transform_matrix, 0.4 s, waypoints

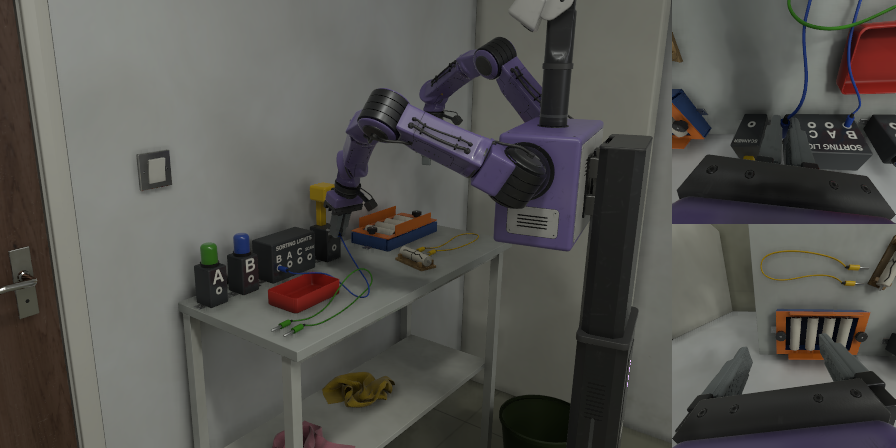R 505 -433 1102, 0 0 -100, 0 100 0, 94. L 579 71 980, 30 -14 -94, 41 91 0, 12. Camera -238 1514 1479, 48 -83 -28, -87 -49 -1
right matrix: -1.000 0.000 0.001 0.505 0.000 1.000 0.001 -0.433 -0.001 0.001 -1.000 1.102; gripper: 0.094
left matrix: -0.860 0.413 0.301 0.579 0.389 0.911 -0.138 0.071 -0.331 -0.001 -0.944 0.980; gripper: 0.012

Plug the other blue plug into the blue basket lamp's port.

right matrix: -1.000 -0.001 0.001 0.505 -0.001 1.000 0.000 -0.432 -0.001 0.000 -1.000 1.103
left matrix: -0.928 0.198 0.314 0.634 0.188 0.980 -0.064 0.238 -0.321 0.000 -0.947 0.958; gripper: 0.000
